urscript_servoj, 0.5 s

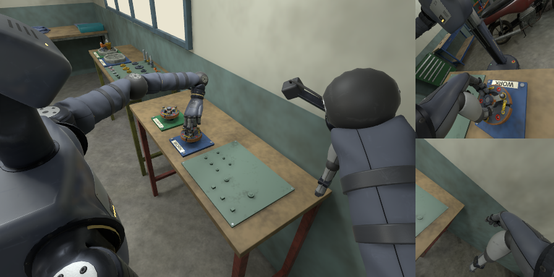R joints 100 60 -62 111 -101 98 -133, 506 -275 356, 0 0 -100, 100 0 0, 96, tips 15 -12 123, 21 106 124, 4 106 125, -13 107 122, -28 104 102. L joints 87 37 -104 36 125 -110 -141, 554 385 81, -2 -2 -100, 77 64 -3, 30, tips 15 -24 124, 23 -69 126, 6 -69 125, -10 -41 63, -22 -40 57. Torso joints 703. Base. Camera 130 -389 672, 45 67 -60, 83 -56 0
servoj([1.7395, 1.0456, -1.0865, 1.9370, -1.7637, 1.7135, -2.3239]) # right
rq_move(0) # right
set_thumb([0.015, -0.012, 0.123]) # right
set_index([0.021, 0.106, 0.124]) # right
set_middle([0.004, 0.106, 0.125]) # right
set_ring([-0.013, 0.107, 0.122]) # right
set_little([-0.028, 0.104, 0.102]) # right
servoj([1.5237, 0.6532, -1.8165, 0.6208, 2.1881, -1.9169, -2.4591]) # left
rq_move(174) # left
set_thumb([0.015, -0.024, 0.124]) # left
set_index([0.023, -0.069, 0.126]) # left
set_middle([0.006, -0.069, 0.125]) # left
set_ring([-0.010, -0.041, 0.063]) # left
set_little([-0.022, -0.040, 0.057]) # left
set_torso([0.703])
set_base([0.000, 0.000, 0.0000])

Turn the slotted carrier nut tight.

servoj([1.7368, 1.0482, -1.0869, 1.9420, -1.7647, 1.7111, -2.3216]) # right
servoj([1.5099, 0.8886, -1.7226, 0.9004, 2.3050, -1.6001, -1.9001]) # left
set_ring([-0.010, -0.041, 0.066]) # left
set_little([-0.021, -0.040, 0.059]) # left
set_torso([0.705])
set_base([0.000, 0.000, 0.0001])
